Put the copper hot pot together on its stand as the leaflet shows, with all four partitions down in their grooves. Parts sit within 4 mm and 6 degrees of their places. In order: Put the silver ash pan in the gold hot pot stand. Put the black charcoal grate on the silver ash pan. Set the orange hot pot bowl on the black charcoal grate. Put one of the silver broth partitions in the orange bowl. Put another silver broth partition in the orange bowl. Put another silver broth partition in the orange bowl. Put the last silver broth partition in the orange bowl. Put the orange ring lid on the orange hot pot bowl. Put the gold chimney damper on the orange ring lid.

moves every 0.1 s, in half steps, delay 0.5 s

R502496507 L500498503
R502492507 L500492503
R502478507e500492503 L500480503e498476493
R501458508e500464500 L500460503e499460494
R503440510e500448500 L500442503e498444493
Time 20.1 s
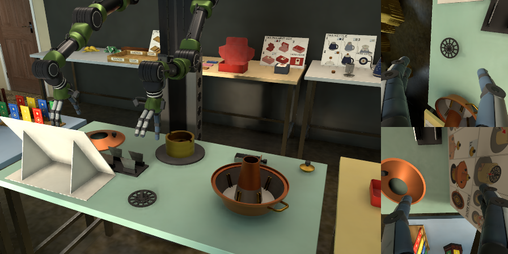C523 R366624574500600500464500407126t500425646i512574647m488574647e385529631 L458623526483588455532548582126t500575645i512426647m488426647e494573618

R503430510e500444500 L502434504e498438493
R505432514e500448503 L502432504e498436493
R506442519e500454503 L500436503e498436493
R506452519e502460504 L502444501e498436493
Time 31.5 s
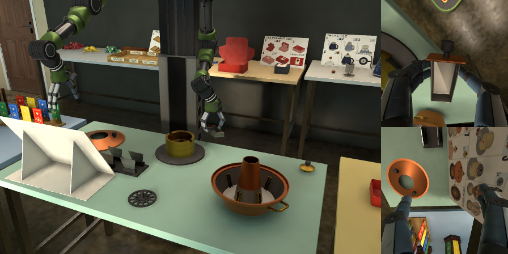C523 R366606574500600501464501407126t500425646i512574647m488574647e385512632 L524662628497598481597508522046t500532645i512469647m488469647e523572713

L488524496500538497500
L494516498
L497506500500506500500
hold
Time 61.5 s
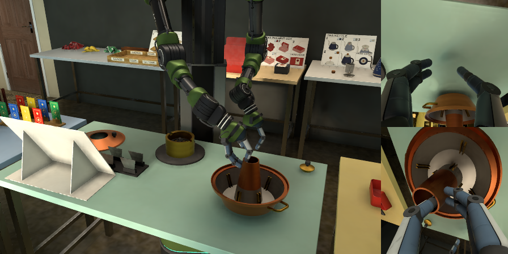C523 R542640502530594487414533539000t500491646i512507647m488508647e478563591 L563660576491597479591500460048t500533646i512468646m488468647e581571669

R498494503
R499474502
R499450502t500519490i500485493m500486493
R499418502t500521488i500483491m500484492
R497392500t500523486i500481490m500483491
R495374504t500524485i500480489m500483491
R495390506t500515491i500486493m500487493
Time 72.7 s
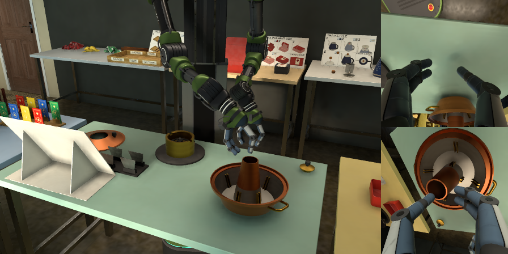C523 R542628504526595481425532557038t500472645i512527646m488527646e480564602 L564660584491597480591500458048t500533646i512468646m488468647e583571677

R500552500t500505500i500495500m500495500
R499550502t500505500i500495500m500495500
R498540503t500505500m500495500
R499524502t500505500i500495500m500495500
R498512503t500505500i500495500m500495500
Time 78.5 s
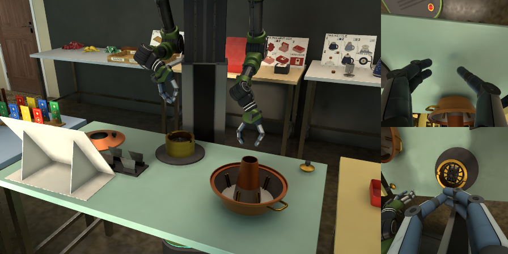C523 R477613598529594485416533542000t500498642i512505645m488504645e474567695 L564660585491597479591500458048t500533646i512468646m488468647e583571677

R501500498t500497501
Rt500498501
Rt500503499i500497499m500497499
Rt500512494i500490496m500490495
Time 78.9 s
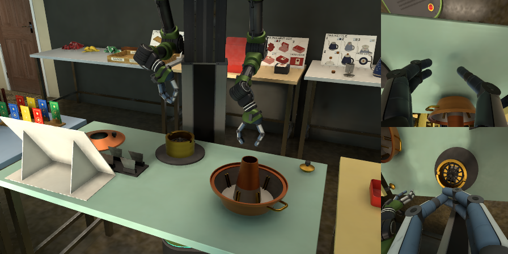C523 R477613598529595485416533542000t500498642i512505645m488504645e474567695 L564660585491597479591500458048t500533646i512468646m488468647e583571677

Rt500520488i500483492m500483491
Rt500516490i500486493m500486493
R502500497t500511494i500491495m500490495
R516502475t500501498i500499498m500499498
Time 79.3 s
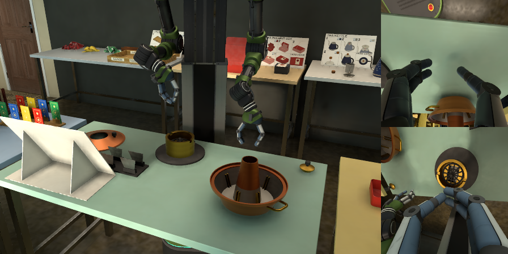C523 R477613598529595485415533542000t500495643i512507646m488507646e474567695 L564660585491597479591500458048t500533646i512468646m488468647e583571677

R535504446500502500500t500484503i500514502m500514502
R561506411500504500500t500475504i500518502m500518502
R580506385501508498500i500519503m500523503
R593506367500508497500t500482502i500516501
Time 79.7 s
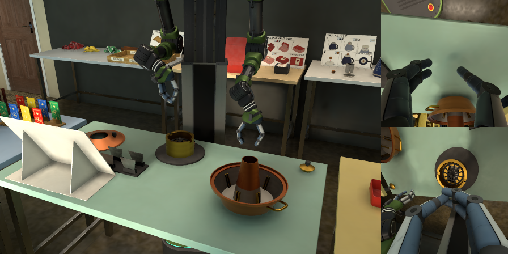C523 R477613598529595485416533542000t500500641i512503644m488503644e474567695 L564660585491597479591500458048t500533646i512468646m488468647e583571677

R598506361498508499500t500491501
R599506359498508499500i500505500m500503500
R601506360498510499500t500499500
R599504362498510499500
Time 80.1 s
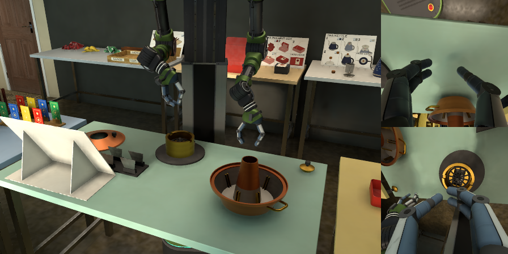C523 R485614586528595486416532544022t500479644i512519646m488519646e461572688 L564660585491597479591500458048t500533646i512468646m488468647e583571677

R598504361498510499500t500501500i500499500
R595504361498508499500
R595506361498508499500
R595508364498508499500
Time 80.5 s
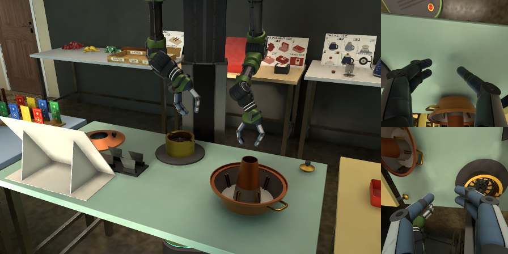C523 R501615563528595485418532548040t500471645i512528647m488528647e456579665 L564660584491597479591500458048t500533646i512468646m488468647e583571677

R593508367498508499500
R588510371497508500500
R584512376497508500500
R580518382497508500500
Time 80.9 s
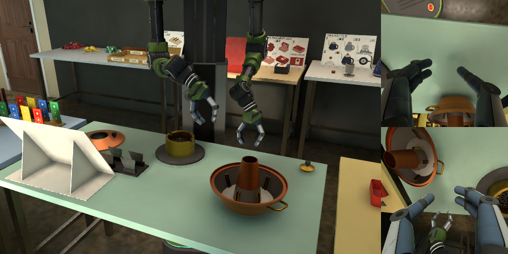C523 R517617541528595483421532552039t500472645i512527647m488528647e461579641 L564660584491597479591500458048t500533646i512468646m488468647e583571677

R572526396498508499500
R549540427
R524550461
R505540486
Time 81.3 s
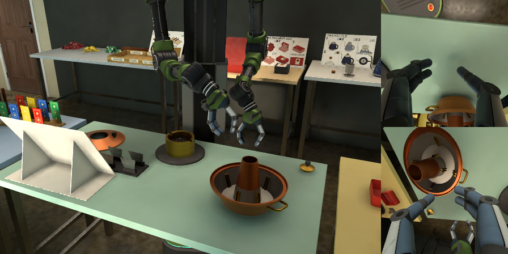C523 R533619519527595482423532555038t500472645i512527647m488528647e471574619 L564660584491597479591500458048t500533646i512468646m488468647e583571677

R497522498
hold
hold
hold
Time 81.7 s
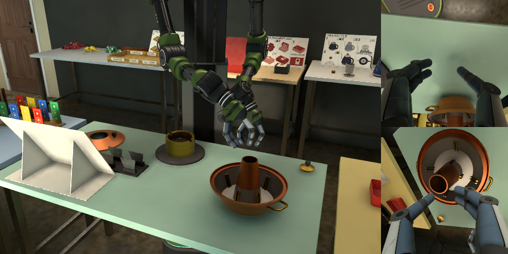C523 R543625505526595481425532558038t500472645i512527647m488527647e479565604 L564660584491597480591500458048t500533646i512468646m488468647e583571677

hold
hold
hold
R498496503
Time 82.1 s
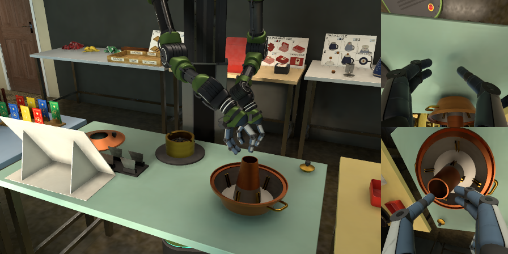C523 R543628504527594481425533558038t500472645i512527647m488528647e480564603 L564660584491597479591500458048t500533646i512468646m488468647e583571677

hold
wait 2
R498514503t500504500i500496500m500495500
R496532505499500502500i500495500m500494500
R495548504t500505500i500495500
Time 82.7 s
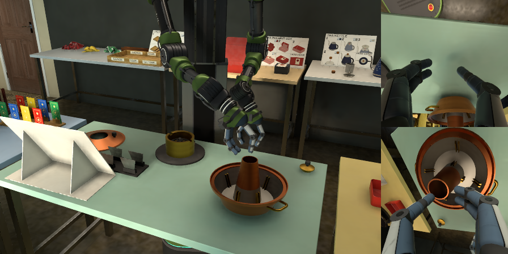C523 R543627504527594481425533558038t500472645i512527647m488528647e480564603 L564660584491597479591500458048t500533646i512468646m488468647e583571677

R496554502t500504500i500495500m500494500
R496550502t500504500i500495500m500494500
R498544503t500504500i500495500m500494500
R498528503t500504500i500495500m500494500
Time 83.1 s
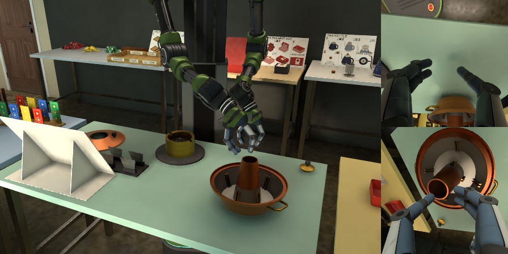C523 R543628504527594481425533558035t500474645i512525647m488526647e480564603 L564660584491597479591500458048t500533646i512468646m488468647e583571677

Rt500504500i500495500m500494500
Rt500504500i500495500m500494500
Rt500504500i500495500m500494499
Rt500504500i500495500m500494499
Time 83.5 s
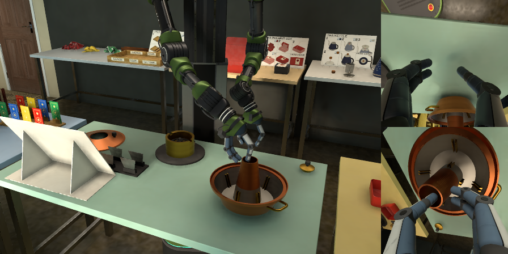C523 R542638505526595480425533558022t500479645i512519647m488518647e481563600 L564660584491597479591500458048t500533646i512468646m488468647e583571677

Rt500504500i500495500m500494500
Rt500504500i500495500m500495500
Rt500504500i500495500m500501500
Rt500504500i500495499m500501499
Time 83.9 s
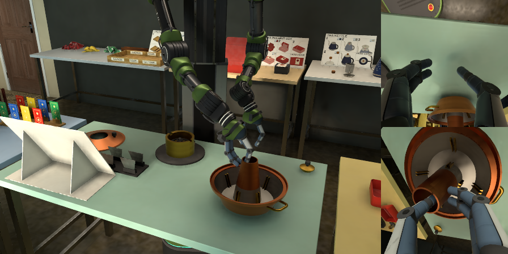C523 R542640505526595480425533558011t500484645i512513647m488511647e481562600 L564660584491597479591500458048t500533646i512468646m488468647e583571677

Rt500503498m500495498
Rt500511494i500491495m500487495
Rt500513493i500489494m500487495
Rt500516492i500486493m500486494
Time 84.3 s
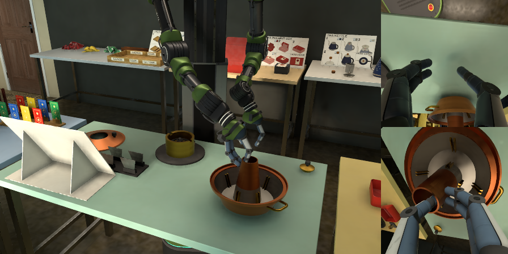C523 R542640505526595480425533558003t500488645i512508647m488507647e481562600 L564660584491597479591500458048t500533646i512468646m488468647e583571677

Ri500488494
R500496500498502499500
Rt500517492i500487494m500486494
Rt500519490i500485492m500484492
R499498502498500499500t500521488i500483491m500481491
R500486500t500522487m500480490
R499466502i500482491
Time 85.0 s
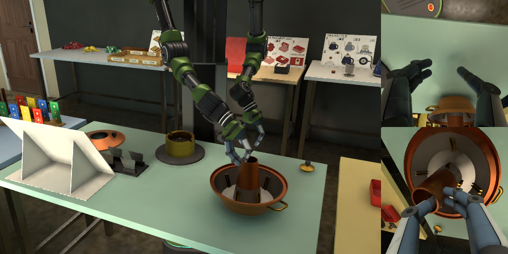C523 R542640505525595481425532558000t500490645i512506646m488506646e481562599 L564660584491597479591500458048t500533646i512468646m488468647e583571677

R499438502
R500406500
R495378506
R492370514
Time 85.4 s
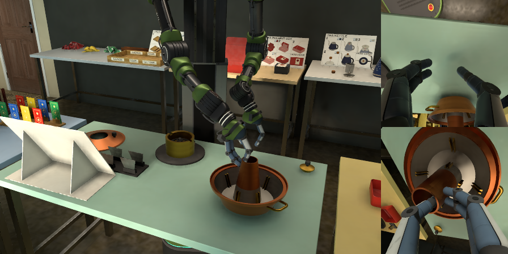C523 R542640505525595480425532558000t500490644i512506646m488506646e481562599 L564660584491597479591500458048t500533646i512468646m488468647e583571677

R481374529
R466392549498498499500
R448412574498496499500
R434434593498494496500
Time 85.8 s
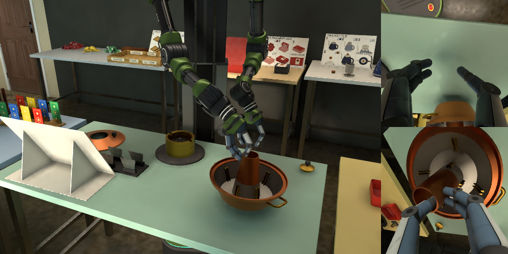C523 R542630505525595481425531558000t500490645i512506646m488506647e480565603 L564660584491597480591500458048t500533646i512468646m488468647e583571677

R424456610498492496500
R419472619
R417482623498492499500
R416488624498492499500
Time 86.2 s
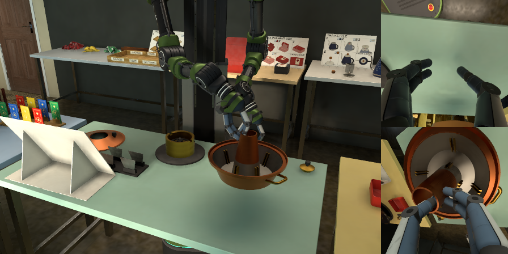C523 R538613511525595481424531558000t500490645i512505646m488506646e476570611 L564660584491597480591500458048t500533646i512468646m488468647e583571677

R416492624500492497500
R417492623500492497500
R419492624500492497500
R417492625498492499500
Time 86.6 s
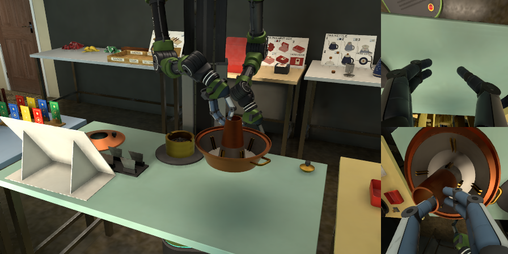C523 R527608526526595481423532555000t500490645i512505646m488506646e469576624 L564660584491597480591500458048t500533646i512468646m488468647e583571677

R417492625498492499500
R417492625i500484491
R420492622500494497500
R421492621500494497500
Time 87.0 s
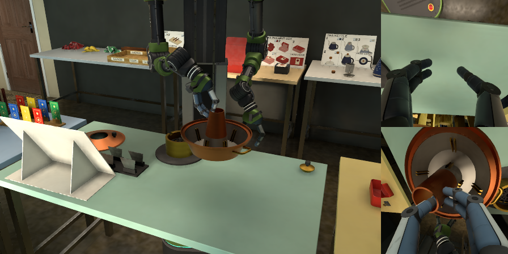C523 R513608546527595483421532552000t500490645i512505646m488506646e461580643 L564660584491597480591500458048t500533646i512468646m488468647e583571677

R424494616498492496500
R427496613498492499500
R430498608498492499500
R434500603498494499500
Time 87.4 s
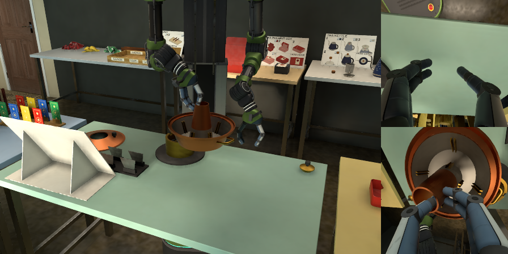C523 R500608566527595484419532549000t500490645i512505646m488506646e456579664 L564660584491597480591500458048t500533646i512468646m488468647e583571677

R446508587500494497500
R463518560
R481520536
R491514516
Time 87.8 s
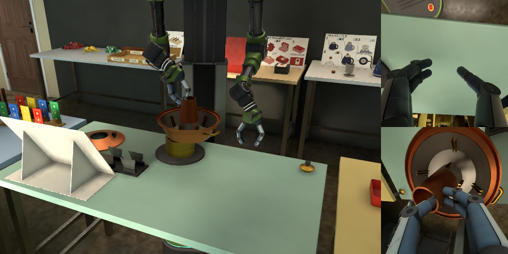C523 R486609587528595485417532545000t500490645i512505646m488506646e461572688 L564660584491597479591500458048t500533646i512468646m488468647e583571677

hold
hold
Ri500485492m500480489
R500492503498500496500
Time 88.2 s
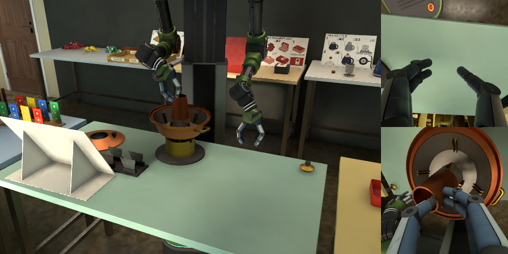C523 R478612598528595486416532543000t500489645i512505646m488506646e472567696 L564660585491597479591500458048t500533646i512468646m488468647e583571677

hold
R502492501
hold
R500490500 L500504500
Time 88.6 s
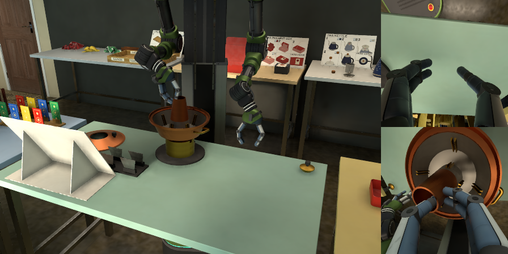C523 R478614599528595486415532543000t500489645i512505646m488506646e473566696 L564660584491597479591500458048t500533646i512468646m488468647e583571677

Re503512500 L499512502e500512500
R499492502 L499516502e500518500
L500514503e502518501
L502506501
hold
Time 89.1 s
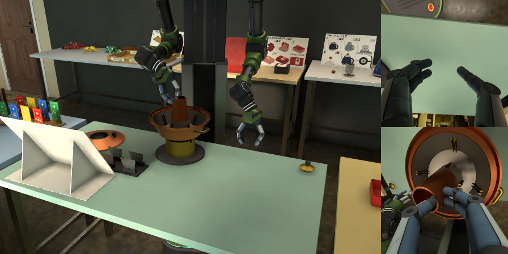C523 R478613599529595486416533543000t500489645i512505646m488506646e474566696 L564660584491597479591500458048t500533646i512468646m488468647e583572677

hold
hold
R500494500 L499496502
Re504490501 L499490502e500490500
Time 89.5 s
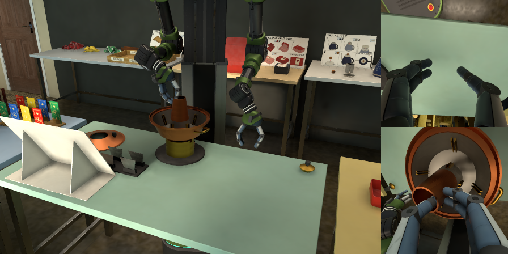C523 R478613599529595486416532543000t500489645i512505646m488506646e474568696 L564662584491597479591500458048t500533646i512468646m488468647e583574677

Re504482501 L499484502e500484500
R499492502 L500484500e498482499
Ri500485493
hold
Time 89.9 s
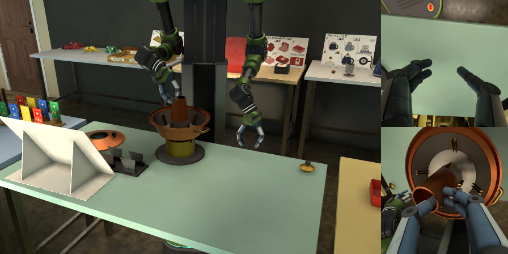C523 R478613599529595486416533543000t500489645i512505646m488506646e474569696 L564662584491597479591500458048t500533646i512468646m488468647e583574677

R500492503
hold
hold
hold
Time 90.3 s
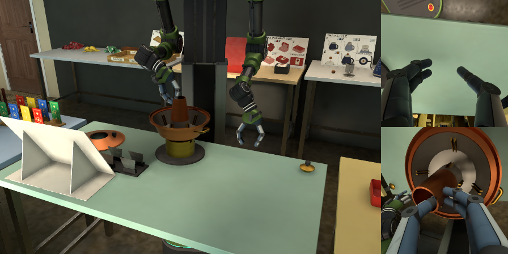C523 R478613598529595485416533543000t500489645i512505646m488506646e474566696 L564660584491597479591500458048t500533646i512468646m488468647e583572677

L500500503
Re503506500 L500506503e500506500
Ri500486493m500479488e503512500 L500512503e500512500
Re503518500 L500516500e500518500
L500512500
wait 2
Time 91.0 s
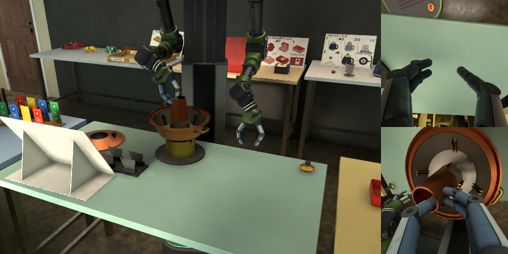C523 R478613599529595486416533543000t500489645i512505646m488506646e474566696 L564660584491597479591500458048t500533646i512468646m488468647e583572677

hold
hold
Re503508500 L499506502e500508500
Re503514500 L500512503e500514500
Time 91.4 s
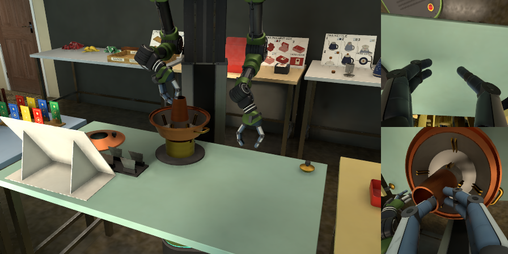C523 R478613599529595486416532543000t500490645i512505646m488506646e474569696 L564662584491597479591500458048t500533646i512468646m488468647e583574677

L502516501e500518500
L502512501e500514500
hold
hold
hold
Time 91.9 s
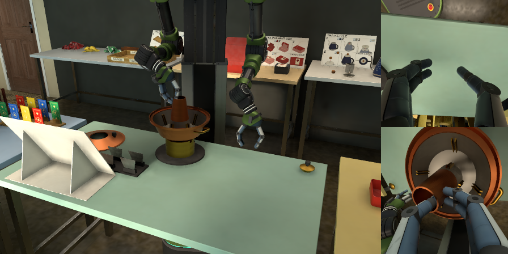C523 R478613599529595486416532543000t500490645i512505646m488506646e474569696 L564663584491597479591500458048t500533646i512468646m488468647e583574677

L499498502
L499494502
Re503488500 L499488502e500488500
Re503482500 L500484500e500482500
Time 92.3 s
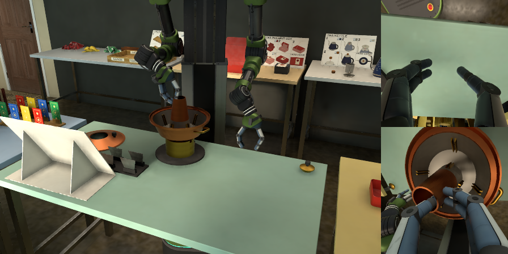C523 R478613599529595486416533543000t500489645i512505646m488506646e474571696 L564665584491597479591500458048t500533646i512468646m488468647e583577677

L502484501e498482499
Ri500487494m500478487
hold
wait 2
R500492500497500498500 L499498502
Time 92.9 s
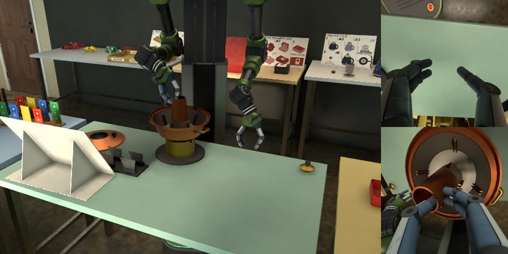C523 R478613599529595486416532543000t500489645i512505646m488506646e474569696 L564663584491597479591500458048t500533646i512468646m488468647e583574677

Re504490501 L499492502e500492500
Re504484501 L499484502e500484500
R499492502 L500482500e500482500
hold
hold
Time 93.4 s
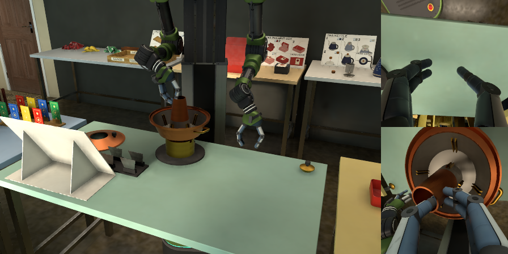C523 R478613599529595486416533543000t500489645i512505646m488506646e474569696 L564662584491597479591500458048t500533646i512468646m488468647e583574677

hold
hold
L499502502
Re498508499 L500508503
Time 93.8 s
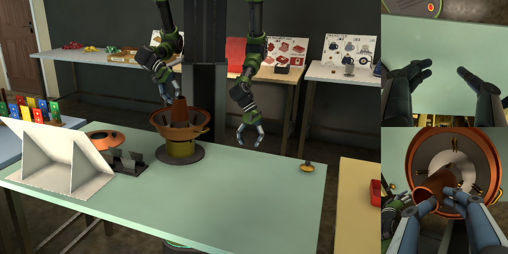C523 R478613598529594485416533543000t500490645i512505646m488505646e474567696 L564660585491597479591500458048t500533646i512468646m488468647e583572677

Re498516499 L500514503e500514500
Re498518499 L500516500e499518502
Re500520500 L500510500e500518503
Re500520500 Le502516504
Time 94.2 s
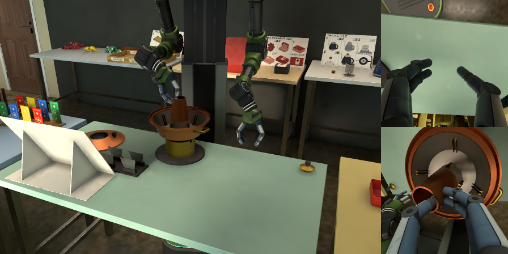C523 R478613599529594485416533543000t500489645i512505646m488505646e474566696 L564660584491597479591500458048t500533646i512468646m488468647e583572677

Re500520500 Le502516507
Re500520500 Le502516507
Re500520500 Le502516507
Re500520500 Le502516507
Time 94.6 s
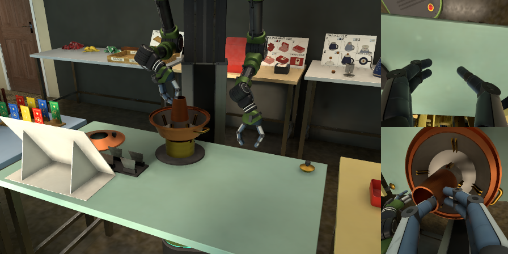C523 R478613599529594485416533543000t500489645i512505646m488505646e474566696 L564662585491597480591500458048t500533646i512468646m488468647e583572676

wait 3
Ri500488495 L500502500
Re500510500 L500510500e500510500
Re500516500 L500516500e500516500
Re500520500 L500516503e502518501
Re500520500 Le502518504
Re500520500 Le502516507
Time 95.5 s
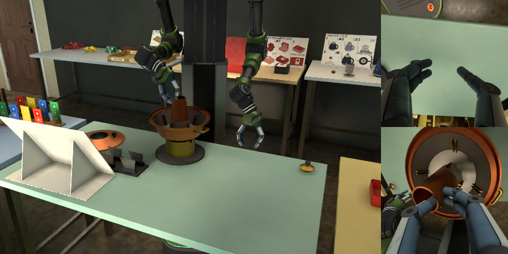C523 R478613598529594485416533543000t500489645i512506646m488506646e474566696 L564662584491597479591500458048t500533646i512468646m488468647e583572676

Re500520500 Le502516507
Re500520500 Le502516507
Re500520500 Le502516507
Re500520500 Le502516507
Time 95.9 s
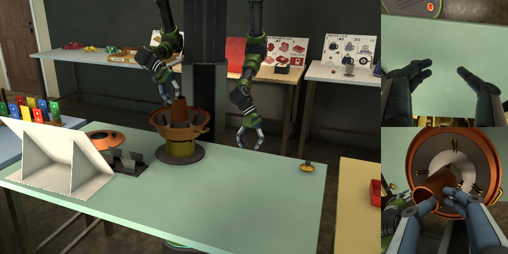C523 R478613598529594485416533543000t500489645i512505646m488506646e474566696 L564665584491597479591500458048t500533646i512468646m488468647e582572675

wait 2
R499498502498498496500e501518496 Le502514504
R499502502498496496500
R497508500497494498500
R497508500497494498500
R497512500
R499514502m500477486
R499512502
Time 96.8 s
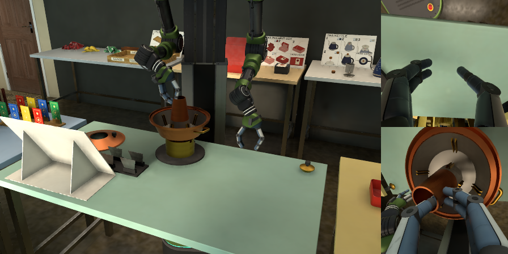C523 R478614599529594485416533542000t500489645i512506646m488505646e474567696 L564665585491597479591500458048t500533646i512468646m488468647e582573675

R500508503
R500502503
hold
hold
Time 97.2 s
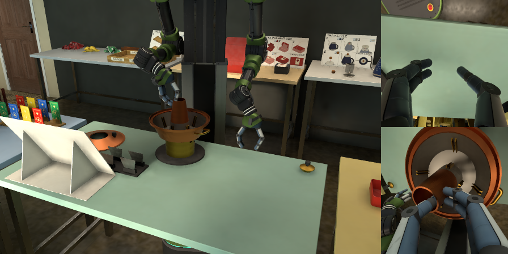C523 R477616598530594485414534539000t500489645i512505646m488505646e474569695 L564665585491597480591500458048t500533646i512468646m488468647e583574676

R500494500
hold
hold
R502498501498500499500t500512494i500494498m500488494 L503498512
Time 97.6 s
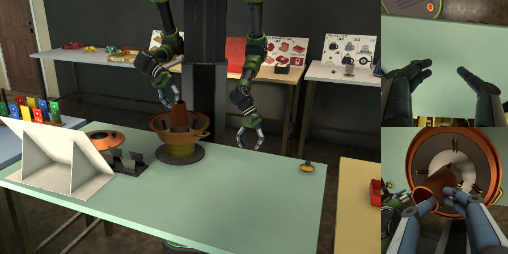C523 R477619598530594485414534539000t500489645i512505646m488505646e475569695 L564665585491597479591500458048t500533646i512468646m488468647e583574676

Rt500501500i500499500m500499500 L509496524
R500496503t500498500i500502500m500502500 L514494535
R500492503t500497500i500503500m500503500 L514494535
R499482502t500496500i500504500m500504500 L510496527
R500468500t500492500i500510500m500511500
R497452498t500487500i500514500m500515500
